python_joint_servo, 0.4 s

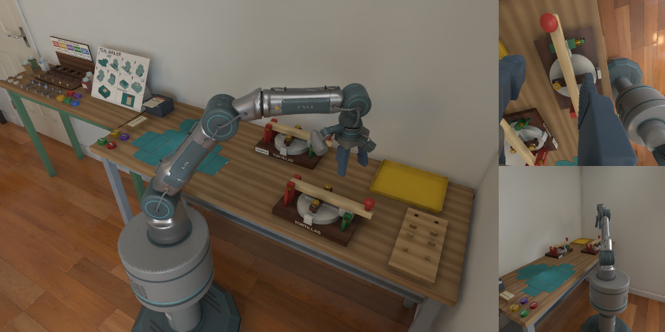R joints 55 30 57 0 93 -121, 386 -501 278, 0 0 -100, -92 40 0, 70. Torso joints 62. Base. Camera -459 -832 987, 60 51 -62, 63 -77 -2
arm.servo_j([0.954, 0.524, 0.994, 0.001, 1.617, -2.112])
arm.gripper.move(0.070)
torso.move(0.062)
base.move(0.000, 0.000, 0.000)

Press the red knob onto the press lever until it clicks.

finish()
